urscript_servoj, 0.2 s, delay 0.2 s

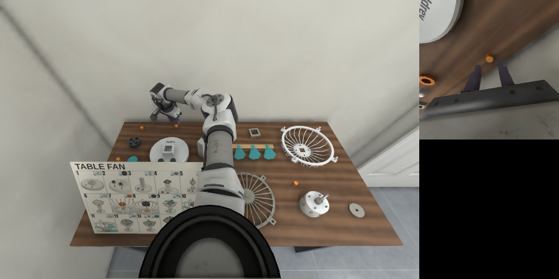R joints 10 89 -111 62 -94 70 -94, 889 188 51, 19 -11 -97, 52 86 1, 36. Torso joints 675. Base. Head 0 52. Camera 245 0 700, 62 0 -78, 0 -100 0
servoj([0.1737, 1.5555, -1.9295, 1.0784, -1.6462, 1.2192, -1.6401])
rq_move(172)
set_torso([0.675])
set_base([0.000, 0.000, 0.0000])
set_head([-0.0009, 0.8998])

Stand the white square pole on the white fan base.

servoj([0.1431, 1.5024, -1.9496, 1.0183, -1.6663, 1.1800, -1.6483])
set_base([0.000, 0.000, 0.0002])
set_head([-0.0033, 0.8975])
